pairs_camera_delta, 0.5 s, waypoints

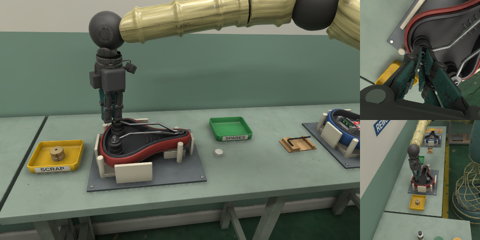R -195 -15 697, -11 85 52, 56 48 -67, 8. Camera 511, 5 -83 -56

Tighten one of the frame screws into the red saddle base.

position x=-1 y=+1 z=+3 rotation rx=-0.3 ry=+6.5 rz=+4.4 grip=+10
